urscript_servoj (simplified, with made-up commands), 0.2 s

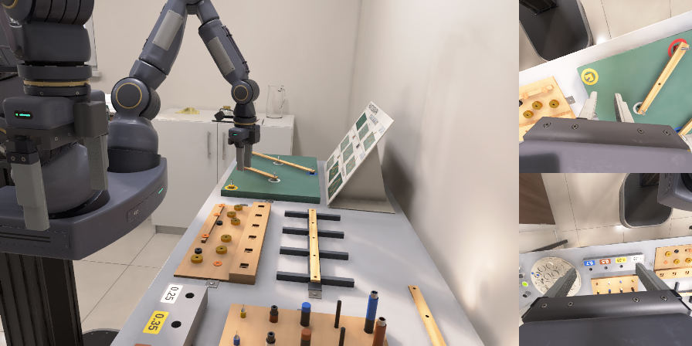R joints 16 -10 -15 113 -21 67 -25, 268 -420 255, 0 0 -100, 0 100 0, 110. L joints 5 21 -10 124 -30 33 -11, 355 290 89, 1 1 -100, 37 93 1, 31. Torso joints 531. Base. Camera 538 -801 430, -12 94 -31, 99 13 4
right: servoj([0.2861, -0.1672, -0.2592, 1.9687, -0.3715, 1.1727, -0.4284])
right: rq_move(0)
left: servoj([0.0919, 0.3748, -0.1726, 2.1607, -0.5280, 0.5778, -0.1901])
left: rq_move(182)
set_torso([0.531])
set_base([0.000, 0.000, 0.0000])

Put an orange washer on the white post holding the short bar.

right: servoj([0.2863, -0.1670, -0.2599, 1.9683, -0.3705, 1.1726, -0.4296])
left: servoj([-0.0784, 0.3984, -0.1931, 2.2265, -0.5317, 0.5529, 0.0945])
set_base([0.000, 0.000, 0.0002])
